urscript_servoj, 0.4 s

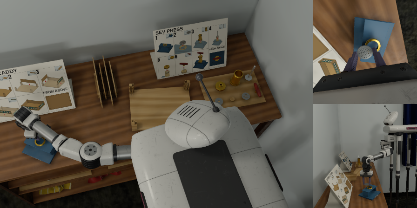R joints -87 94 99 51 80 85 145, 561 598 116, 1 -1 -100, -95 32 -1, 44. Torso joints 670. Base. Camera -166 280 1714, 40 -16 -90, -30 -95 4
servoj([-1.5203, 1.6320, 1.7354, 0.8881, 1.4021, 1.4842, 2.5385])
rq_move(154)
set_torso([0.670])
set_base([0.000, 0.000, 0.0000])

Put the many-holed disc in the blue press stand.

servoj([-1.4854, 1.6157, 1.7404, 0.7834, 1.4077, 1.4837, 2.6019])
rq_move(165)
